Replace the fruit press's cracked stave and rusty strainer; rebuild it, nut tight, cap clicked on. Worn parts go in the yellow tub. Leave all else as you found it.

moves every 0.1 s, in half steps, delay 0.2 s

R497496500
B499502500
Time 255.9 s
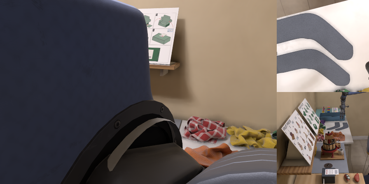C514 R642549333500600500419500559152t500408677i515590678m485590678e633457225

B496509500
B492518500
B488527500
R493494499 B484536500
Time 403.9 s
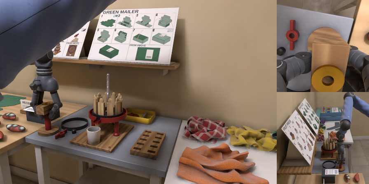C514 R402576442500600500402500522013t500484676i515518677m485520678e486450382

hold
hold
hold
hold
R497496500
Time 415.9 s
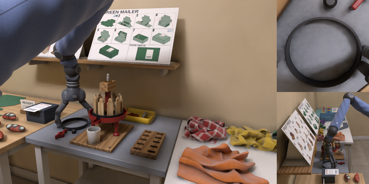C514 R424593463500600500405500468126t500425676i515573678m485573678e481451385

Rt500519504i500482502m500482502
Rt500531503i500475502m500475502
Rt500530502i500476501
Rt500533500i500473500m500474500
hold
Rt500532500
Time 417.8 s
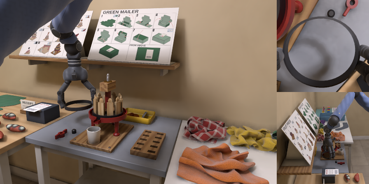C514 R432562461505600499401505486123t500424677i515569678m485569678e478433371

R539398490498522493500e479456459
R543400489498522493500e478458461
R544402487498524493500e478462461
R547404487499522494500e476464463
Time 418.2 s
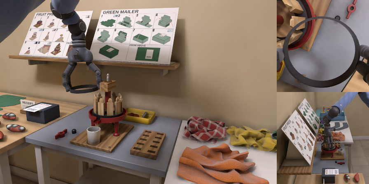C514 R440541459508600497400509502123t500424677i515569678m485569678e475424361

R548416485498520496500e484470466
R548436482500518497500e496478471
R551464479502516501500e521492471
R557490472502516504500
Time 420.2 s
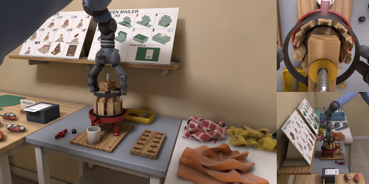C514 R469545446500600500406500533123t500424677i515569678m485569678e502431343

R496506505499500502500
R496508502
R497508500
R497506500t500518503
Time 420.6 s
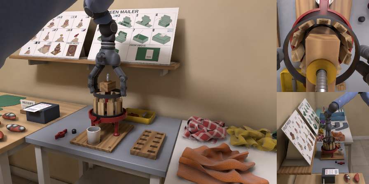C514 R468547447499600499406499533123t500424677i515569678m485569678e503432344

R497506500
R496508499
R497508497
R497506497t500520502i500486501
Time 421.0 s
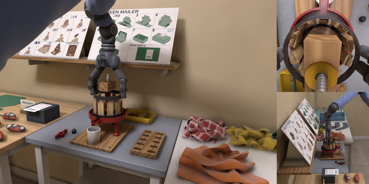C514 R468549447499600499406499533123t500423677i515569678m485569678e504433345

R498506499
R497506500t500510502i500493501m500493501
Rt500499500i500499500m500499500
Rt500498500i500501500m500501500
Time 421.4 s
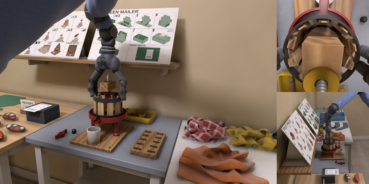C514 R468552447499600499406499533123t500424677i515569678m485569678e504434346

Rt500497500i500503500m500503500
Rt500497500i500504500m500504500
Rt500494500i500509500m500509500
Rt500496500i500509500m500509500
Rt500499500m500507500
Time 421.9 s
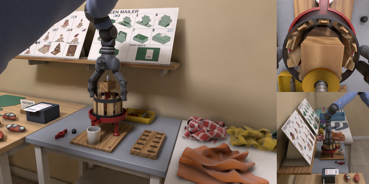C514 R468552447499600499406499533132t500419677i515573679m485572679e504434346

hold
Ri500501500
hold
hold
hold
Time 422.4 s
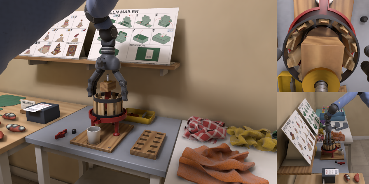C514 R468552447499600499406499533142t500417677i515581678m485581678e505434346

R497476500
R497454500e487480487
R496432499e480470481
R496426499t500505500i500497500m500497500e477468481
R496434499500500500500t500512500i500489500m500489500e479474485
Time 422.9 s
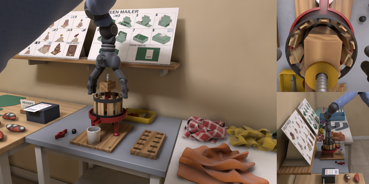C514 R468546447499600500406499533142t500417677i515581678m485581679e502430343

R492456494t500511500i500489500
R480486484498502499500t500508499i500489499m500490499
R466510472498504496500t500505500i500489500m500489500
R452530461498506496500t500504500i500489500m500489500
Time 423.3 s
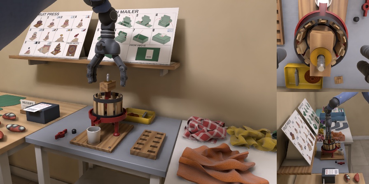C514 R467534446499600500406499533121t500428677i515571678m485571678e499426340

R443540456498506496500t500506500i500488500m500488500e507508504
R436544455497504495500t500508500i500488500m500489500e501506511
R431542459497504495500t500509500i500488500m500488500e495508519
R429546470498500496500t500509500i500488500m500488500e494512529
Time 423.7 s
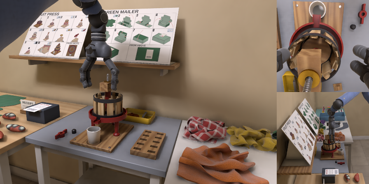C514 R458541438502600499407502537101t500434677i515557678m485558678e499427340

R431552483498494499500t500508500i500488500m500488500e495518537
R435560494499490502500t500508500i500488500m500488500e499526546
R440566497500488503500t500509500i500489500m500488500e503534549
R443568500502488504500t500511500i500495500m500495500e505536551
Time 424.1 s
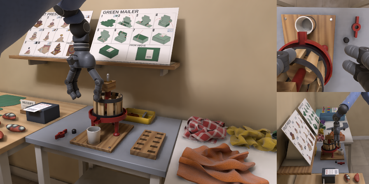C514 R444552432505600498407505535076t500445677i515543678m485543678e497430348

R442568501503488505500t500512500i500496500m500495500e503538549
R440566500502488504500t500512500e498538553
R439564502502488504500t500502499i500496499m500496499e495538553
R442562501502490504500t500510498i500490498m500490498e494538552
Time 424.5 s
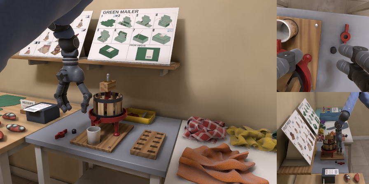C514 R432567433503600499404503527055t500458677i515535678m485535678e496436359

R449560502502490504500t500503500i500498500m500498500e495538547
R466552501503492503500t500510498i500495499m500495499e500534538
R483540499t500500501i500505501m500505501e505528525
R494522498e508518512
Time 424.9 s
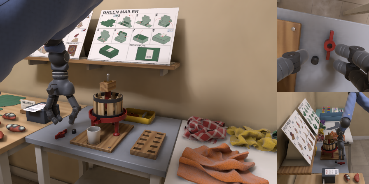C514 R421580433501600499402501520041t500465676i515529677m485529677e493443369

Re506510502
hold
Rt500499500
R497500500
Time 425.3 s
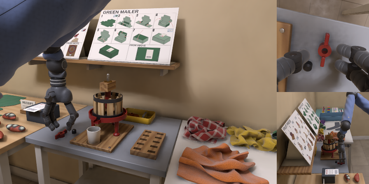C514 R420585433500600500402500519045t500466677i515533678m485533678e494445371

R500508500500506500500
R500516500500514500500
R498524499500514500500
R497528500500510500500
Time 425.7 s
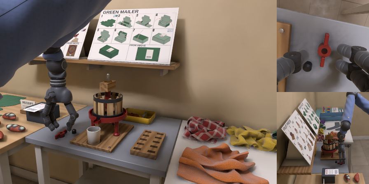C514 R420586433500600500402500522046t500465677i515533678m485533678e495447372

R497528500
R497522500e500514513
R497512497
hold
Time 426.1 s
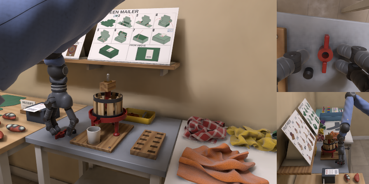C514 R420592433500600500404500528046t500465677i515533678m485533678e495451375

Rt500508500i500492500m500492500
Rt500512500i500488500m500488500
Rt500512500i500488500m500488500
Rt500512500i500488500m500488500
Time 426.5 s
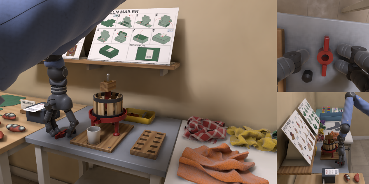C514 R420592433500600500404500528040t500468677i515530678m485530678e495450375

Rt500505498i500497499m500497499
R497502500t500513494i500491496m500491496
Rt500522489i500485493m500485493
Rt500524489i500482493m500482493
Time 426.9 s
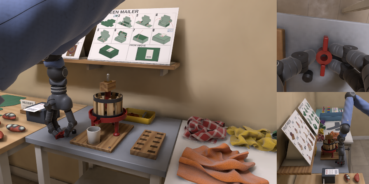C514 R420593433500600500404500528020t500477676i515520678m485520678e495450375

Rt500524490i500481493m500481493
Rm500480493
Rm500480492
hold
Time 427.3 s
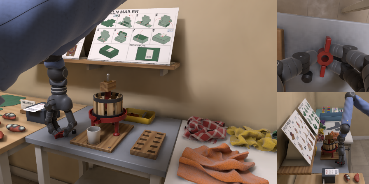C514 R420593433500600500404500528015t500481675i515518677m485519677e495451375

hold
R497480500
R502458501
R511438506498492499500
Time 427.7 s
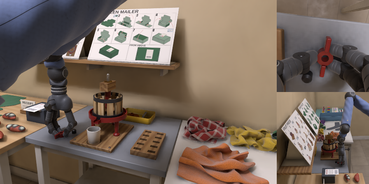C514 R420592433500600500404500528015t500481675i515518677m485519677e495450374

R521428509498484499500e498458462
R534416518498478499500e498450452
R545410524500476497500e496450448
R547408525500474497500e493452448
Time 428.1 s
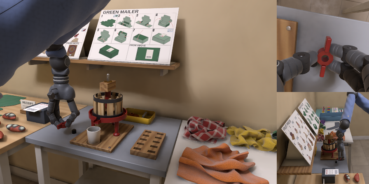C514 R425577435500600500402500518015t500481675i515518677m485519677e495441366

R544406526500474497500e488452451
R545404524498476499500e487454453
R546406522498476499500e484456456
R551408523498474499500e483458458
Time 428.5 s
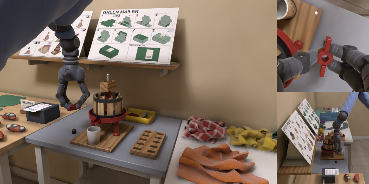C514 R435558440501600500400501500015t500481675i515518677m485519677e493431355

R553410523501474498500e479460459
R553410523501476498500
R553410523500476500500
R558414521500474500500
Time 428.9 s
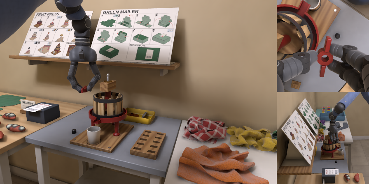C514 R447539445501600501402501481015t500481675i515518677m485519677e490422345

R563420515500474500500e470468473
R566430505500478500500
R564442498500482500500
R555464493500486500500e507498485
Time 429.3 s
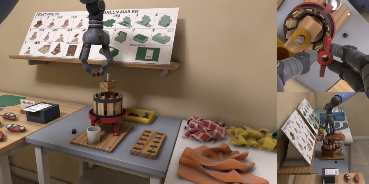C514 R460523449500600501407500464015t500481675i515518677m485519677e485416338

R539482493498488499500e523512498
R519506495
R506520499
R497516497
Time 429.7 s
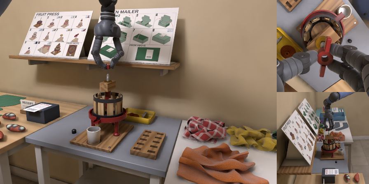C514 R469519447499600500410499456015t500481675i515518677m485519677e488417336

R496504499
hold
hold
hold
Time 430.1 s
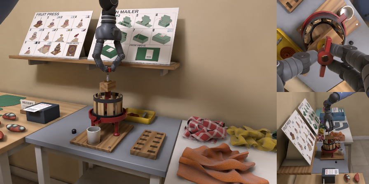C514 R469521447500600500410500456015t500481675i515518677m485519677e489418336

R498500499502500504500
R498502496502500510500
R500504497
R498504499502500504500t500522490i500481492m500479491
R494506501
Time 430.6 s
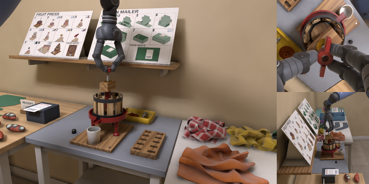C514 R470522447496600501410497456015t500481675i515518677m485519677e493420335

R496508499
R497508497
R498508499
R497506500
